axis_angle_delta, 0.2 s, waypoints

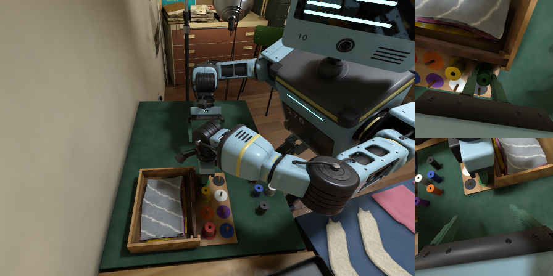R 491 -128 101, 20 53 -83, 93 -36 0, 110. L 554 -7 42, 0 0 -100, -37 -93 0, 29. Base. Camera 760 344 643, -36 -61 -70, -89 45 6

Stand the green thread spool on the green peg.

right position: 0.0 0.1 0.0; rotation: -0.59 0.80 -0.06 0.3
left position: 0.0 0.0 -0.4; rotation: -0.34 -0.22 -0.91 0.7; gripper: 0.1
base: 0.0 -0.1 0.0
